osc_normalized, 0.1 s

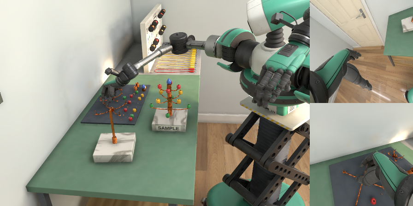R 598 -528 885, 45 4 -89, 10 -100 0, 16, tips 15 25 124, 16 70 125, 7 43 74, -10 40 66, -21 39 59. L 401 269 1187, 0 0 -100, -100 0 0, 96, tips 15 12 123, 21 -106 124, 4 -106 125, -13 -107 122, -28 -104 102. Base. Camera 995 698 1537, -43 -77 -47, -86 51 -6

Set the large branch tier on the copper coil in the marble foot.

[-0.048, 0.005, 0.012, 0.000, 0.000, 0.000, 0.65, 0.000, 0.000, 0.000, 0.000, 0.000, 0.000, 0.000, 0.000, 0.000, 0.000, 0.000, 0.000, 0.000, 0.000, 0.000, 0.000, 0.000, 0.000, 0.000, 0.000, 0.000, -1.00, 0.000, 0.000, 0.000, 0.000, 0.000, 0.000, 0.000, 0.000, 0.000, 0.000, 0.000, 0.000, 0.000, 0.000, 0.000, 0.000, 0.000, 0.000]
